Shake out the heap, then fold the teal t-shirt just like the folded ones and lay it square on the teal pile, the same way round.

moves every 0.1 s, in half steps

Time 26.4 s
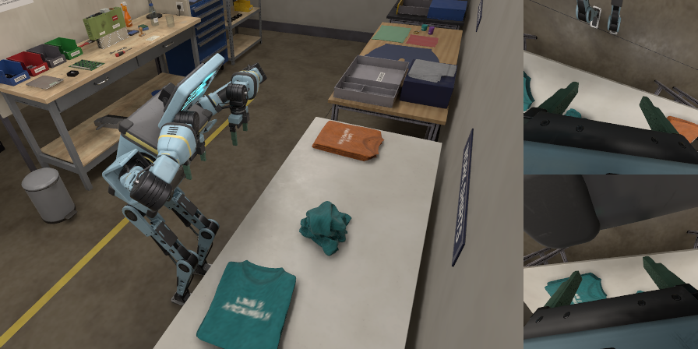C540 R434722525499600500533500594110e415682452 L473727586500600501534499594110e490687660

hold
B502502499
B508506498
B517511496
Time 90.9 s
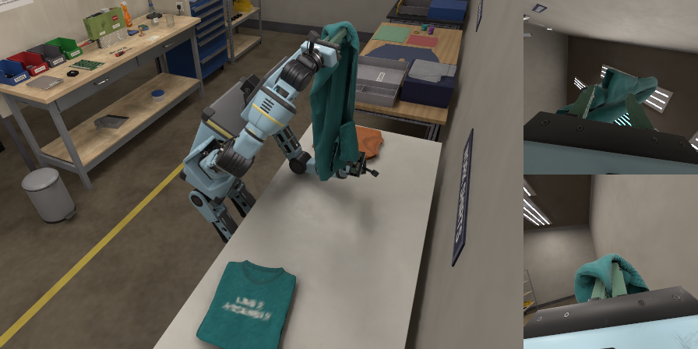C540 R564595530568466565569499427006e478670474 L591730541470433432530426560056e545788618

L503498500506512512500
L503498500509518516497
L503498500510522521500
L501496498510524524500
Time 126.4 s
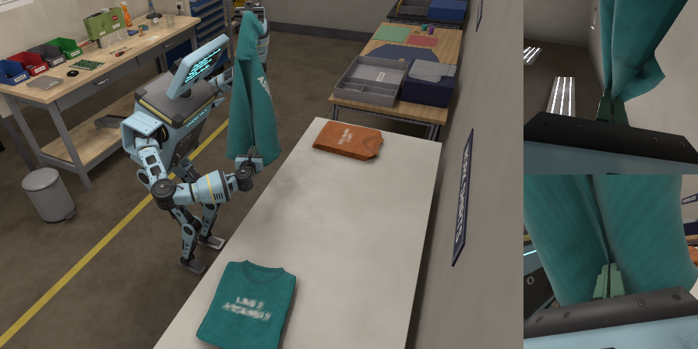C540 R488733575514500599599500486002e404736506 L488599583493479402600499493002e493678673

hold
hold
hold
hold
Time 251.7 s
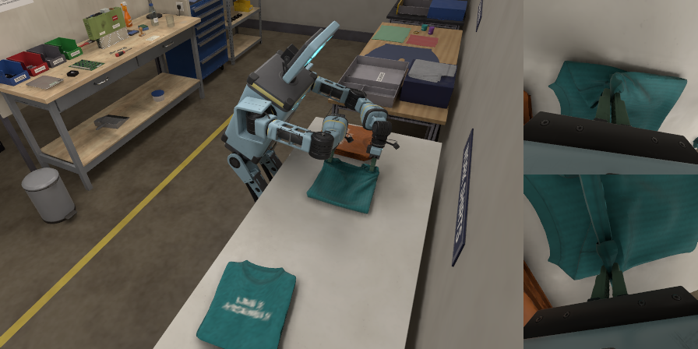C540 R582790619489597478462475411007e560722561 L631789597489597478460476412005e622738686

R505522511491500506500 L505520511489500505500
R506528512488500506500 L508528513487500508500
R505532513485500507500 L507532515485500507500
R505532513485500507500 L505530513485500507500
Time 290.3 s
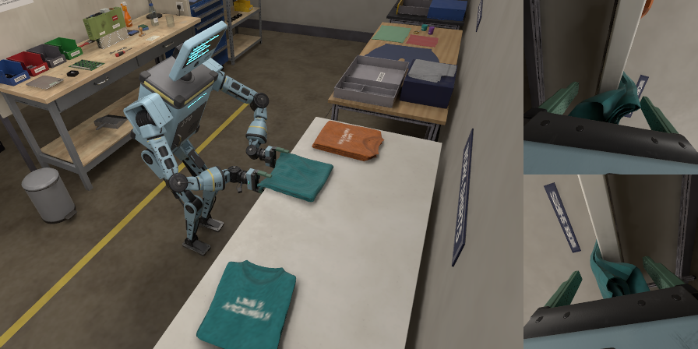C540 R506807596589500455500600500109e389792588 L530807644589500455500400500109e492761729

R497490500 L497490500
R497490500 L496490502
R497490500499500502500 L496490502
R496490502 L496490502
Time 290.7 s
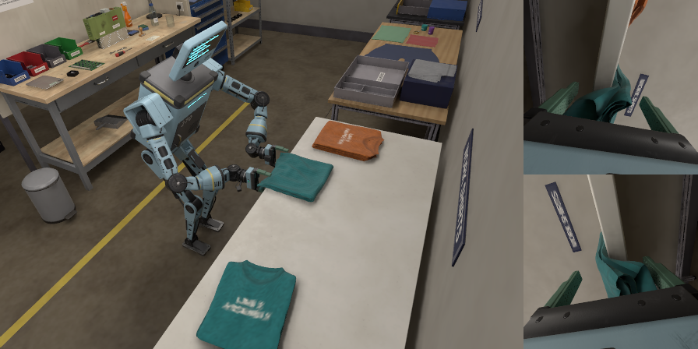C540 R506805596590500455500600500109e389791587 L529805645589500455500400499109e493760731

R495492504 L493490503
R492494504 L492492504
R492492504 L492492504
R492492504 L493492503
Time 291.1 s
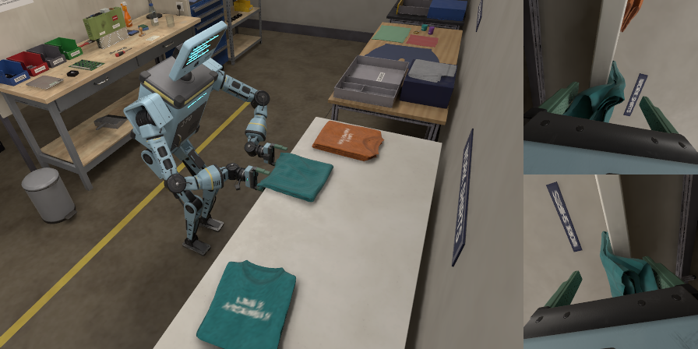C540 R504803597589500455500600500109e387791587 L528803646589500455500400499109e494759732

R492494504 L493494503
R492494504 L492494504
R492492504 L492492504
R492492504498500499497 L493492503500500500497
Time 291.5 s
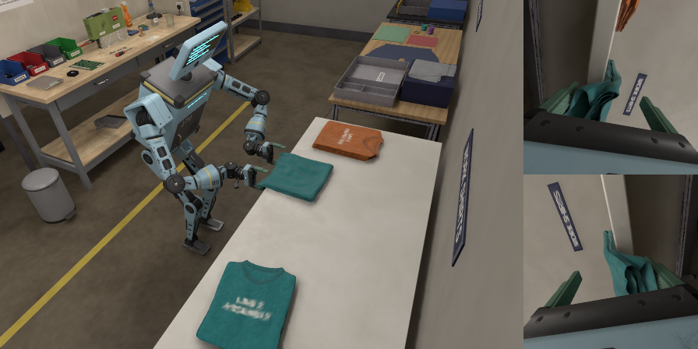C540 R502802598590500455500600500109e386792586 L526802646589500455500400500107e494759733

R493492503 L493492503e504492498
R496492502 L495492504
R496490502500500500490 L496490502500500500490
R496488502 L499490502
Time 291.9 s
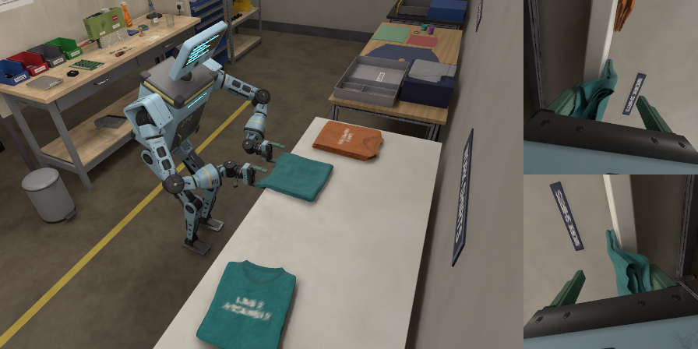C540 R501800599590500455500600499096e385792586 L525800647589500455500400499096e495757734

R499488502 L497488500
R499490502500500500477e505496493 L497490500500500500477
L500494500
R501500498500500500483 L501500498500500500482
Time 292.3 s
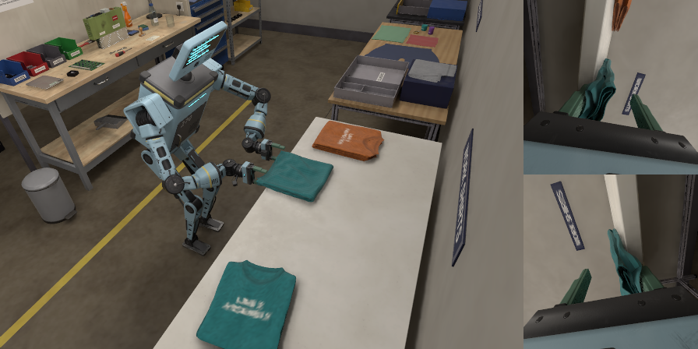C540 R501798599590500455500600499073e385791585 L525798647589500455500400499073e495756734

R501504498 L501504498
R501506498 L500508500
R500506500
hold
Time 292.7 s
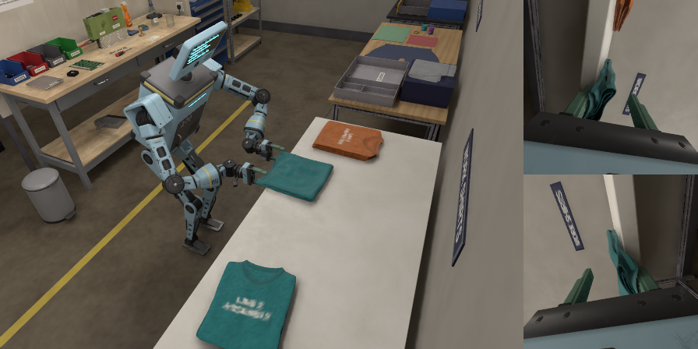C540 R501799599590500455500600499065e385791585 L525799647589500455500400499064e495757734

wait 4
L500500497
hold
hold
hold
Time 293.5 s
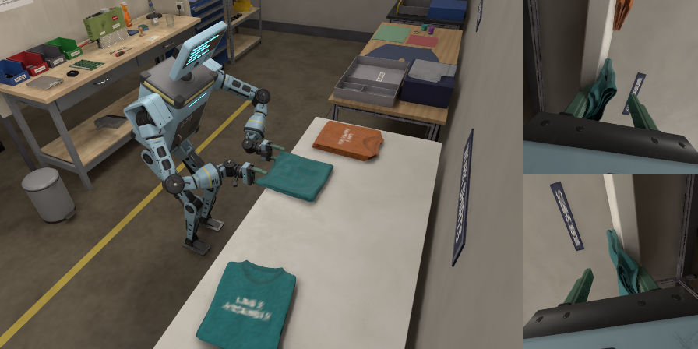C540 R501799599590500455500600499065e385791585 L525799647589500455500400499064e495757734

R500500500500500500489 L500500500500500500490
R503502500 L502504501
R503506500501500498480 L502506501500500500482
R502506501 L502506501
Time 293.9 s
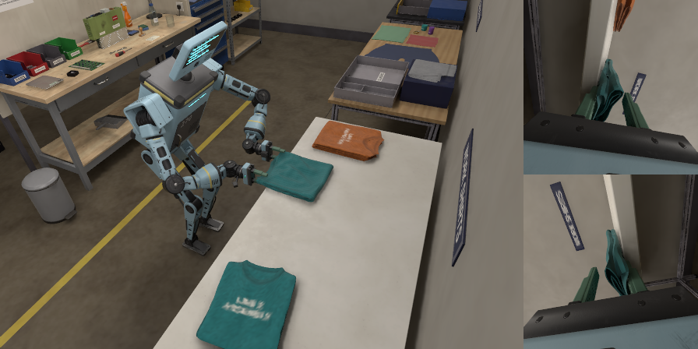C540 R501800599590499455500600499044e386791585 L525800647589500455500400499044e495757734

R500508500500500500489 L503508500500498500490
R501508498 L503508500
R501508498502500501489 L500508500498500499489
R500506500 L500506500
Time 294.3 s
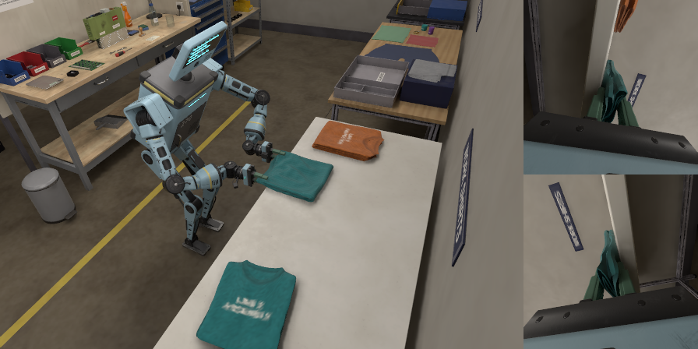C540 R502802599589500455500600500022e386792586 L525802647589500455500400500023e494759733

R500506500500500500489 L500506500500500500490
R500506500 L500506500
R500508500500500500494 L500508500500500500493
R500508500500500500494 L500508500500500500493
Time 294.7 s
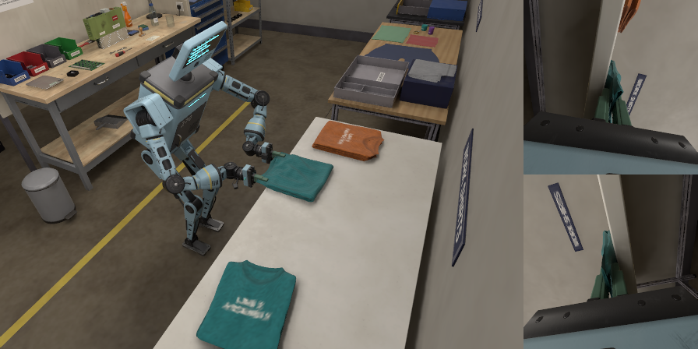C540 R502803599589500455500600500007e385792586 L525803647589500455500400500007e493759733

R500508500 L500508500
hold
hold
hold
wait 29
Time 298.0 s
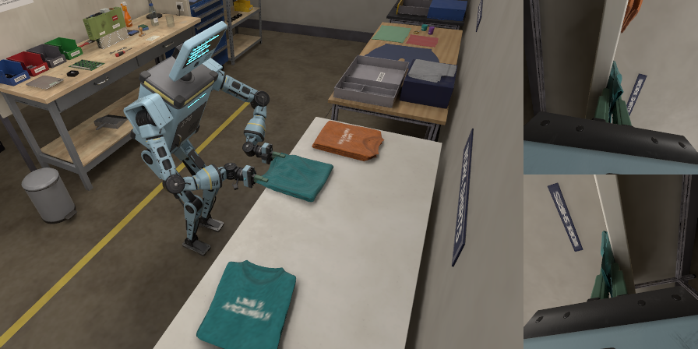C540 R502804599590500455500600500007e385792587 L525804647589500455500400500007e493760733

R502492501500500503500 L500492500500500503500
R502482501503500507500 L501482498503500507500
R503466500506500512500 L504466498506500512500e518464510
R504452498509502516500 L504452498509500518500e523450516
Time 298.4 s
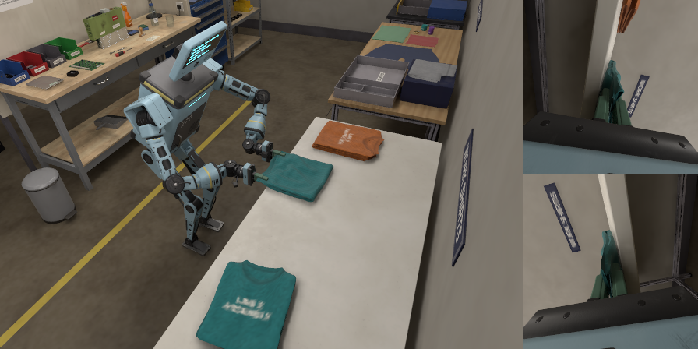C540 R502800599589506455495600503007e386791585 L526800646589505456505400498007e495756734

R505440496511502520500 L505440496511500522500e522444520
R505436496513500524500 L507436497513500524500e521442522
R505432496513500526500 L505434496512502525500e521438519
R506436499512500528500 L505436496513502526500e517438517
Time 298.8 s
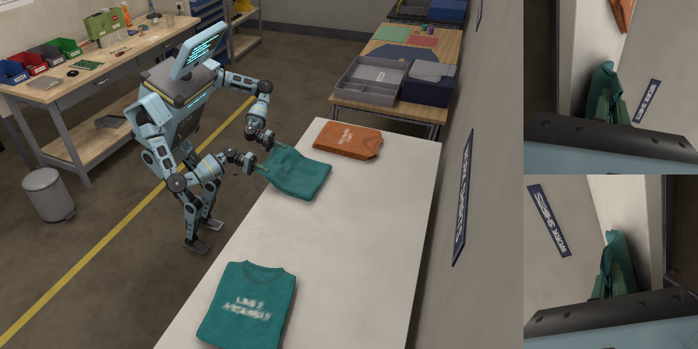C540 R503786598586525456478597512007e392787581 L527786646587525457522403489007e500743738

R508438499513500526500 L508436496513500526500e514438512
R508440499515500527500 L508438496512500528500e511438508
R507442497515500527500 L507440497514500529500e509438504
R507442497515500527500 L505442496514500529500e507438500
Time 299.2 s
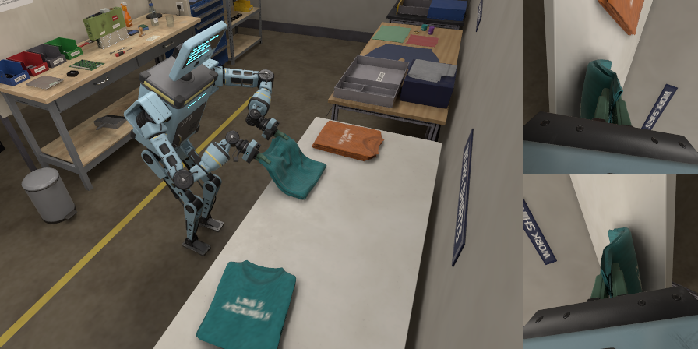C540 R505773597579546460459589521007e403779579 L529773645579547461542411479007e502730740

R504440498515500527500 L502440497514500529500e504442498
R501440498514500529500 L498442499514500529500e502446494
R497438498514498529500 L494440498514500529500
R494438498514496529500 L490438498514498529500
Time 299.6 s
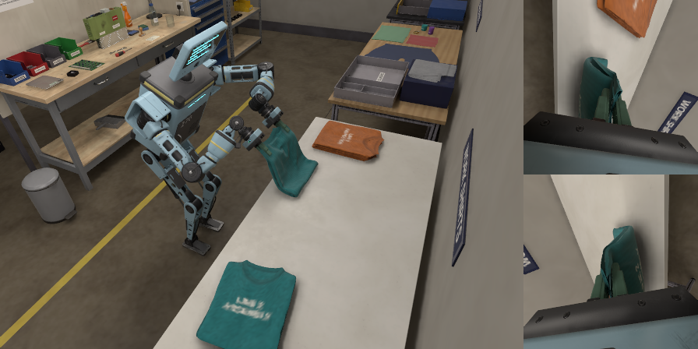C540 R505760597567566466441575529007e416768580 L529760645567566467559425471007e503718739

R493436495513498526500 L488436496512498528500
R492438494513498526500 L486438495514498529500
R492438494514496529500e538418487 L483438496514498529500
R492438494514496529500e525390461 L481438496513498526500
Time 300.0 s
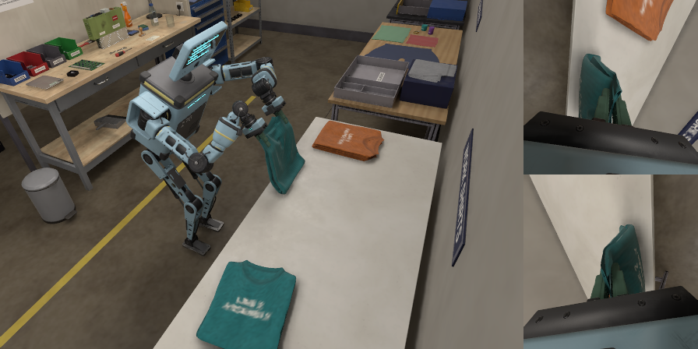C540 R504746596552582475426558534007e426753580 L526745644552582476574443466007e502708734

R487438494512494528500e508378450 L478438497512494528500
R483438493511490527500e501382460 L472438498512490528500
R483436493512488525500e498390472 L466438500511490527500
R480438493512488525500e497398483 L462440503511488527500
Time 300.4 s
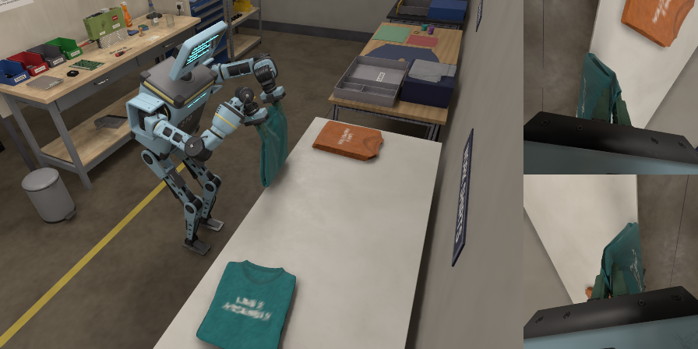C540 R500732594536592485414539533007e428727571 L520732643535593486586462467007e500699726

R480446493511488527500e494406491 L457448502511488527500
R483456493511486527500e492416497 L454458500509488526500e483464471
R489470492506480519500e491436499 L455472498505480521500e482460480
R495476489501474513500e491452499 L456476494502474514500e481460485
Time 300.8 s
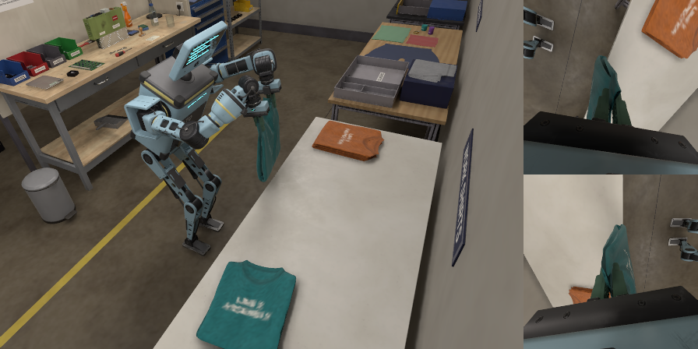C540 R497722592519598494405520525007e426709570 L511722643519598494595480476007e496691720

R498484486499470512500e493462503 L455484491500472510500e481464485
R499484484500470510500e495464504 L453484487500472510500e483472486
R503486482500472510500e497466508 L451486486499470512500e487482481
R504488481499470509500e498466510 L449486482499470512500
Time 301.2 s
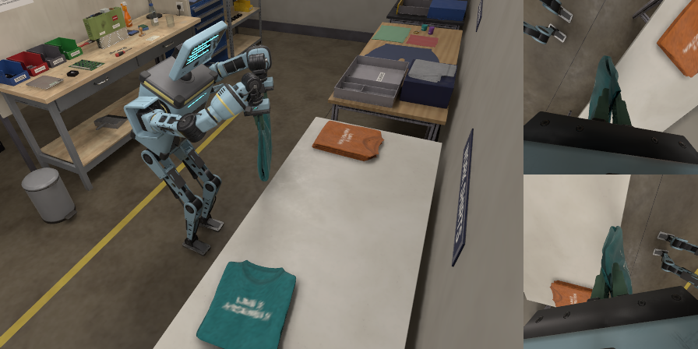C540 R497719588512599497401512503007e425701571 L500719641512599498599488497007e492685716

R504490483499470509500e504468515 L449488482499472512500
R504488483499470509500e508466520 L446488479499472512500
R505490486498470510500e503468524 L446492479499470512500
R505492486498472510500e508472527 L444494478500470510500
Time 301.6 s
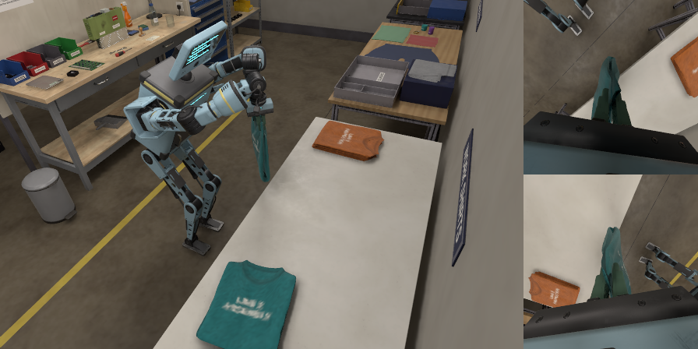C540 R498716584505600499402505481007e426694575 L489716636504600499598496520007e490683711

R504494488499472509500e509476526 L444494478500472510500
R501496491499470509500e509480526 L444494478498472510500
R499498494496470509500e512484525 L446498477498470510500
R498498499494470508500 L446498477496470509500
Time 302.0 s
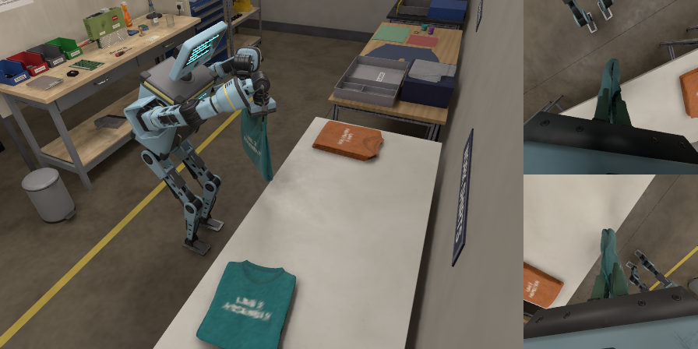C540 R498715582499600499407498462007e428690581 L478715632499600499592502538007e487681706

R496500499494470508500e504490515 L446500477494472508500
R493500500493470507500e499484509 L447498475494472508500
R489498502494470505500e490480500 L445498474494470508500
R485498504494472505500e486480495 L443500473493470507500
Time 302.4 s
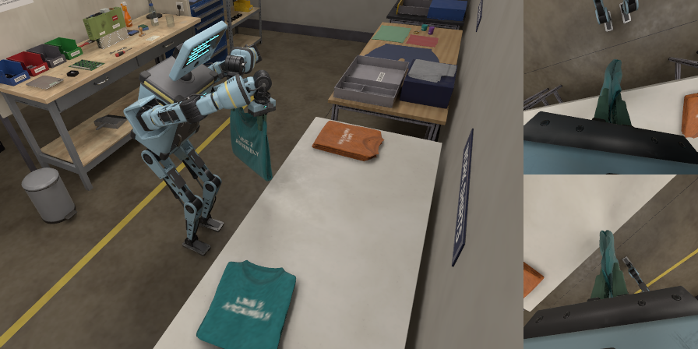C540 R497715582494600493420491440007e427686583 L465715625493600493580510560007e484679703

R483500507493472507500e485484494 L443500473493470507500
R482500509493470507500e486482492 L445498471493472507500e488500482
R479500510493470507500e485486490 L445498471493472507500
R478498511494470505500e481482489 L443500470494470508500
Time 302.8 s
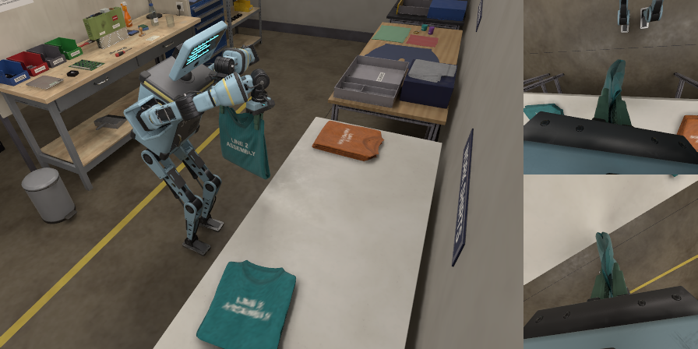C540 R493715584491599485436483425007e424683581 L452715619491599486564517575007e481678699

R475500514494470505500e478478490 L443500470494470508500
R473498515493472507500e480480491 L443500470493470507500
R474498516494474505500 L449498472493474507500
R480500515494476505500 L457500475494478505500
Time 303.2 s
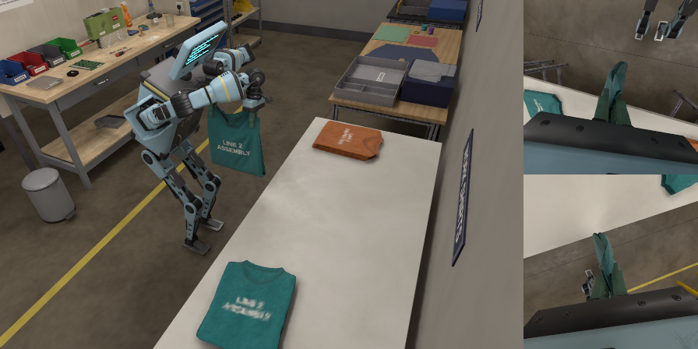C540 R487715587491597479454477414007e420679578 L440715613490597479545523586007e476675694

R486500510497484505500 L469500481495484504500
R491500509498490503500 L482500490498490503500
R497500505 L492500497
hold
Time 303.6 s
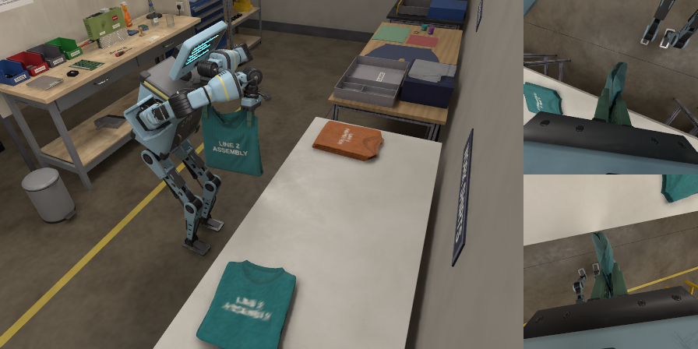C540 R485715589490597476462474411007e419679578 L435715610490597476538526589007e473674692

hold
hold
hold
hold
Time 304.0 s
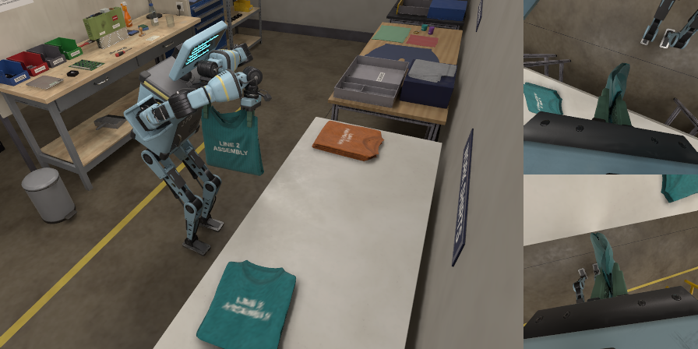C540 R485715589490597476462474411007e419679578 L435715610490597476538526589007e473674692

hold
hold
hold
hold
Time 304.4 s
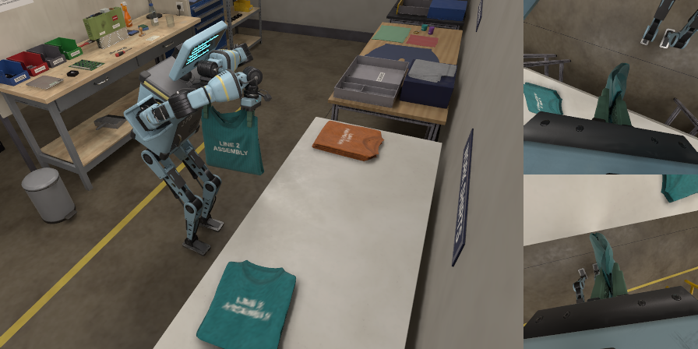C540 R485715589490597476462474411007e419679578 L435715610490597476538526589007e473674692

hold
hold
hold
hold
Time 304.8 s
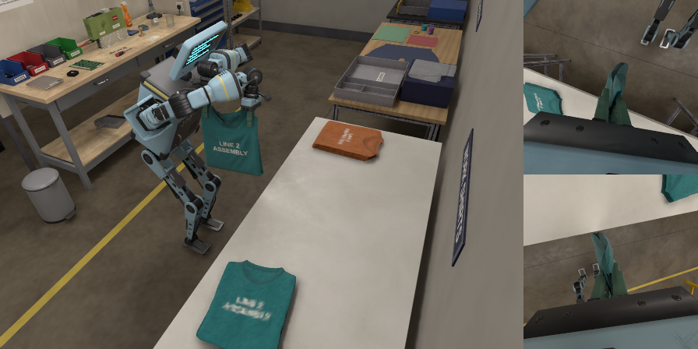C540 R485715589490597476462474411007e419679578 L435715610490597476538526589007e473674692

B501498500
B502496500
L500500497500498500500 B503494500
B504492500
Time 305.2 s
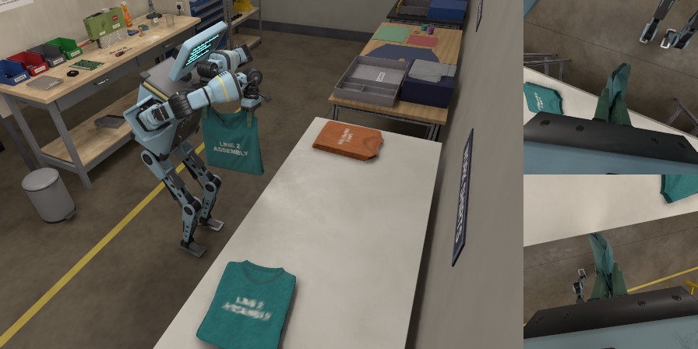C540 R485715587490597476462474411007e419679576 L435715608490597476537526589007e473674691

B505490501
B506489501
B507487500
B508485500
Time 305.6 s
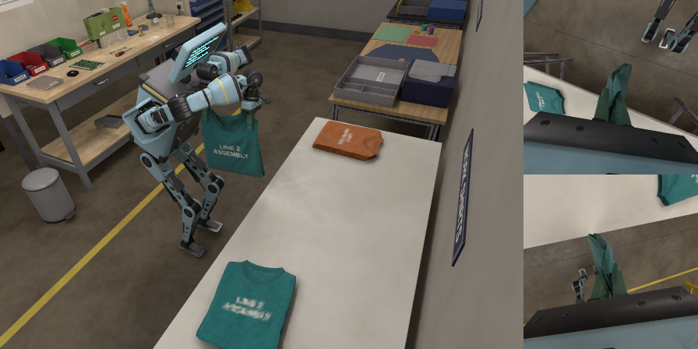C540 R485715581490597476462474411007e419679570 L436715602490597476537526589007e473674685

B509483501
B510481501
B511480501
B511478501
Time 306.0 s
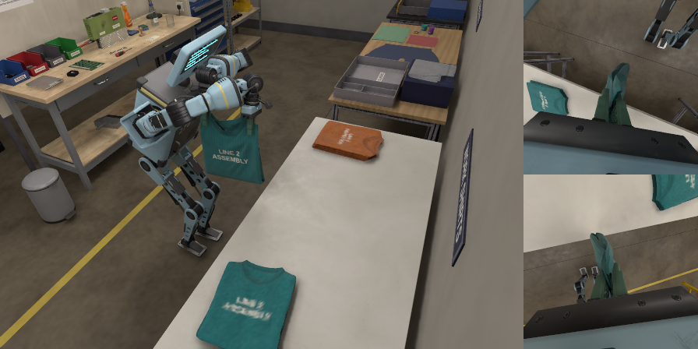C540 R486715572490597476463474411007e419679561 L436715592490597476537526589007e474674676

B512477500
B513475500
B514474501
B514472502
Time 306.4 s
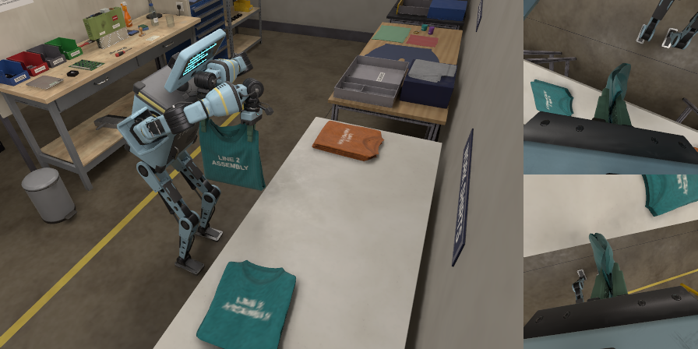C540 R486715561490597476463474411007e420679549 L436715581490597476537526589007e474674664

B515471501
B516469501
B517468501
B517467501
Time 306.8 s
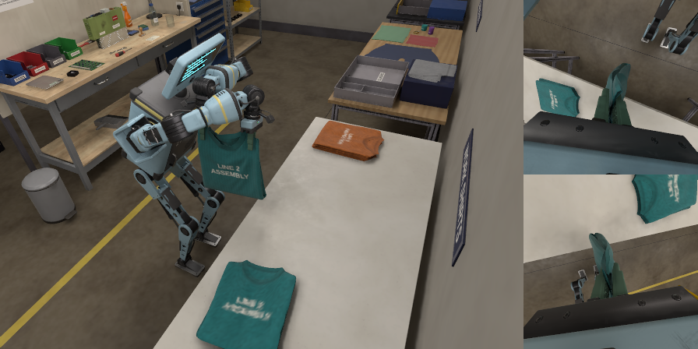C540 R487715546491597476463474411007e421679534 L437715566490597476536526589007e474674649

B518466501
B518466501
B519465501
B519463501
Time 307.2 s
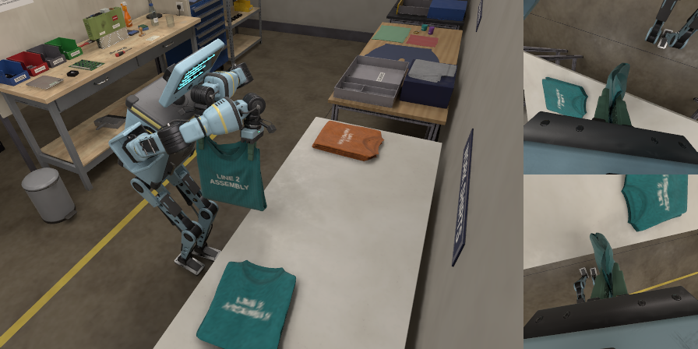C540 R487715529491597476463474411007e422679517 L438715549490597476536526590007e475674632

B519462502
B520462502
B520462501
B520461501
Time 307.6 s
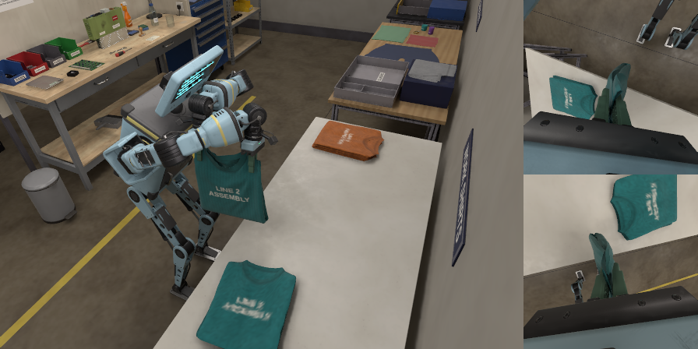C540 R489715508491597476464474411007e423679498 L439715528490597476536526590007e475674614

B521460501
B521460501
B521460502
B521460502
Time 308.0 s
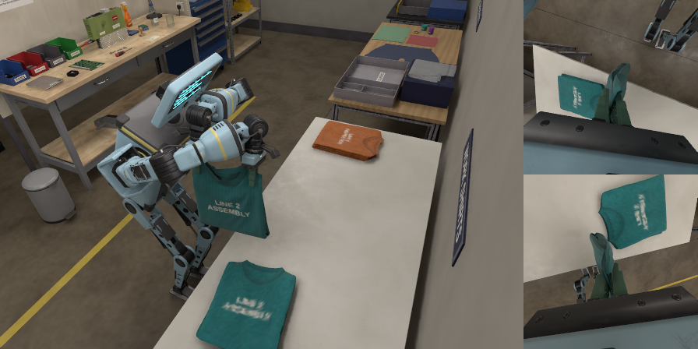C540 R490715489491597476464474410007e424679478 L440715508490597476535526590007e476674594

B521460501
B521460501
B521460502
B520461502
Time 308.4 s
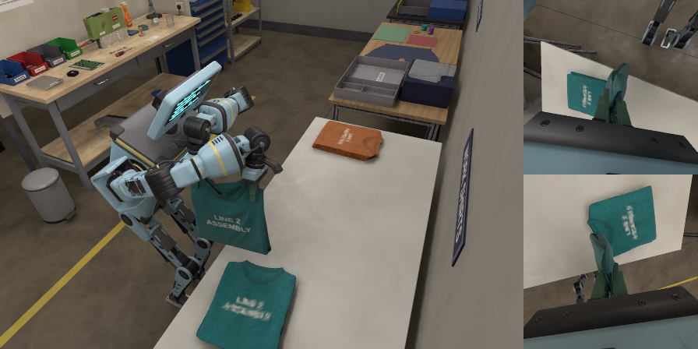C540 R491715472491597476464474410007e425679458 L441715491490597476535526590007e477674575

B520461501
B520461501
B520461501
B520462501
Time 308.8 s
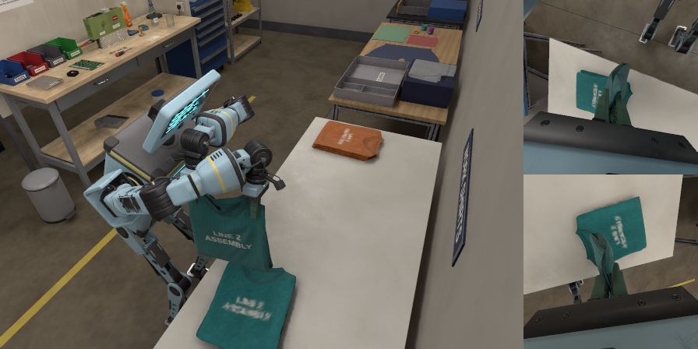C540 R492715450491597476465474410007e426679439 L442715469491597476535526590007e477674556

B520463501
B519464502
B519464502
B518465501
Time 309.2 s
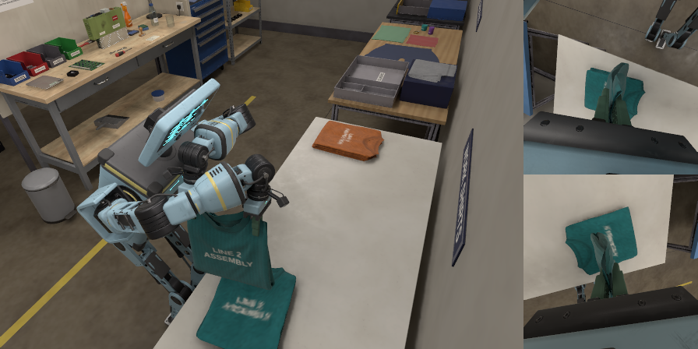C540 R494715433491597476465474410007e428679421 L443715452491597476534526590007e478674538

B518466501
B517468501
B516469501
B516470501
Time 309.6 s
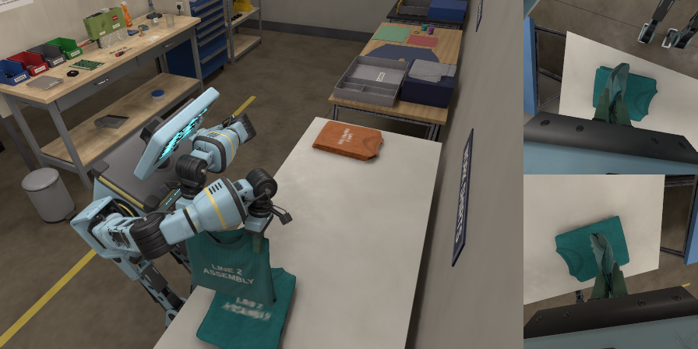C540 R495715417491597476465474410007e429679405 L445715436491597476534526590007e479674522

B515471501
B514472501
B514474501
B513475501
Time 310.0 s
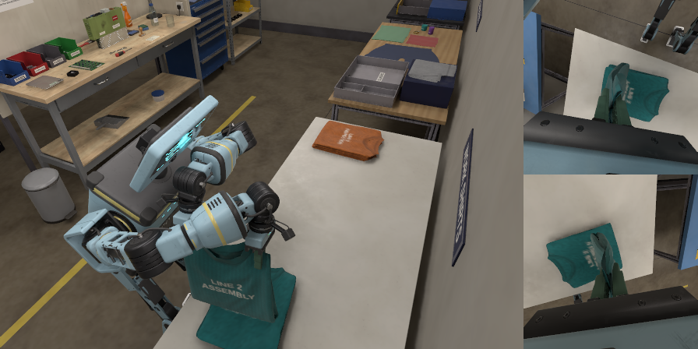C540 R496715404491597476466474410007e430679391 L445715422491597476534526591007e480674508

B512477501
B511479501
B510480500
B509481500
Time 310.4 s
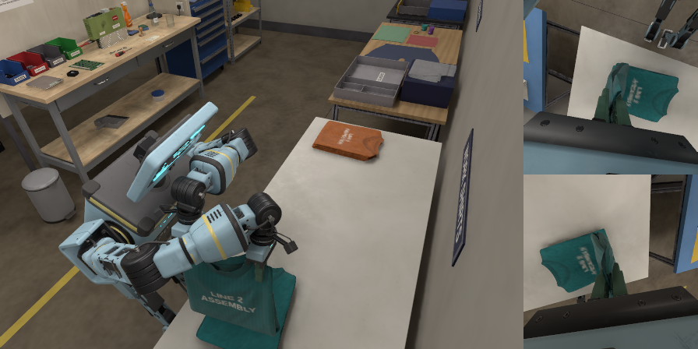C540 R496715393491597475466474410007e431679380 L446715412491597476533526591007e480674497

B509483501
B508486501
B507487500
B506489500
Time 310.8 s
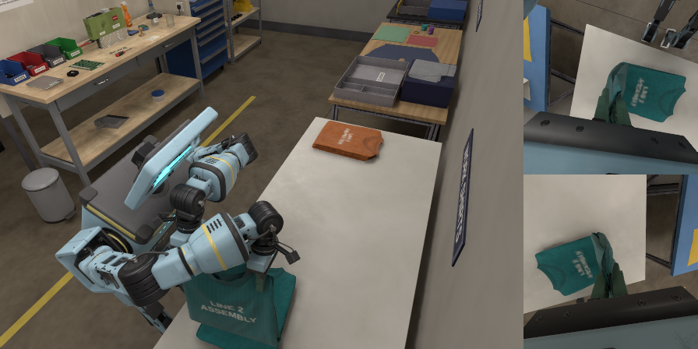C540 R497715387491597475466474410007e431679373 L447715406491597476533526591007e481674490

B505491501
B504493501
B503494500
hold
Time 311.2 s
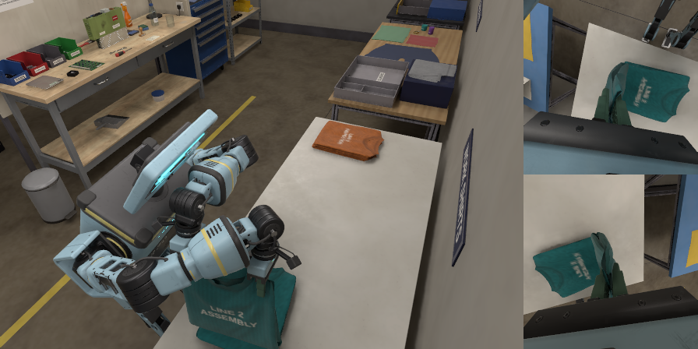C540 R498715383491597475466474410007e432679369 L447715402491597476533526591007e481674486

B500498500
hold
hold
hold
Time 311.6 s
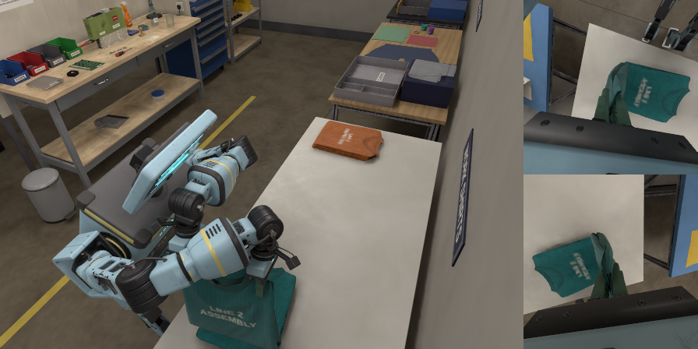C540 R497715383491597475466474410007e432679369 L447715401491597476533526591007e481674486

hold
hold
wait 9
R498504499 L500504497
R496508495 L496508495
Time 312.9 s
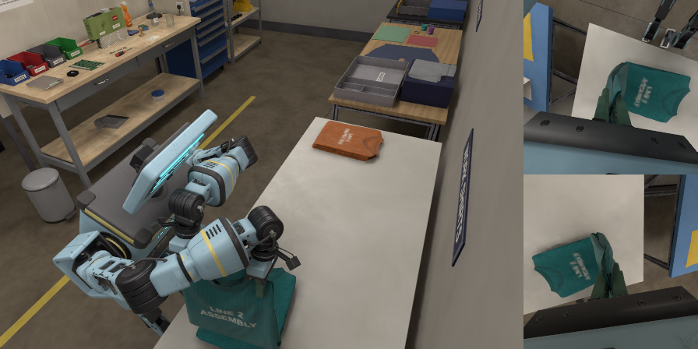C540 R497716383491597475466474410007e432679368 L447716401491597476533526591007e481674485

R494516491 L494516491
R492522490500498500500 L492522487500498500500
R496526492 L492526490
R495528497 L495528494
